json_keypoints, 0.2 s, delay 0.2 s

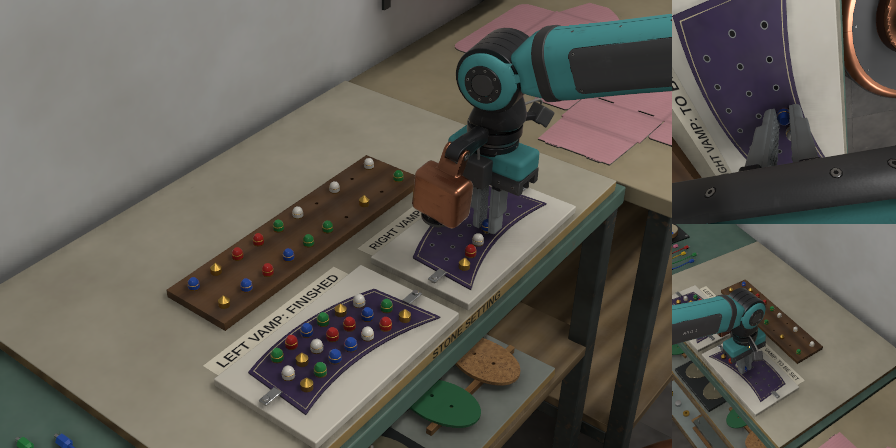R 446 185 855, 0 0 -100, -94 -33 0, 13. Camera -405 901 1648, 70 -40 -59, -51 -86 -3
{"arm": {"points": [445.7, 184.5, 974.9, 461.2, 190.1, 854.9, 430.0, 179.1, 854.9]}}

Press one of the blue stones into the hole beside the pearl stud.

{"arm": {"points": [445.4, 183.8, 968.3, 454.7, 187.4, 848.3, 435.8, 180.7, 848.3]}}
